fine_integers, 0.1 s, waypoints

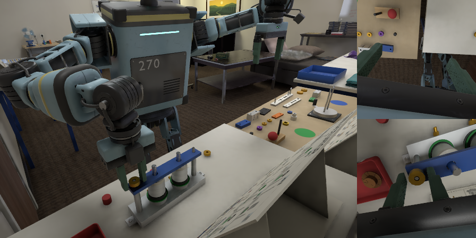R 525 -296 123, 0 0 -100, -12 99 0, 36. L 394 298 313, 0 0 -100, 0 -100 0, 110. Base. Camera 900 -379 462, -78 44 -45, 51 86 -4
52502,-29603,12310,1859,-31336,-30,3571,39449,29838,31279,31404,16,-25,11000,0,0,0

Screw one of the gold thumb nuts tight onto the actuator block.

52520,-29542,12260,12562,-28749,-13,3571,39460,29738,31299,31404,16,-17,11000,26,-70,-4
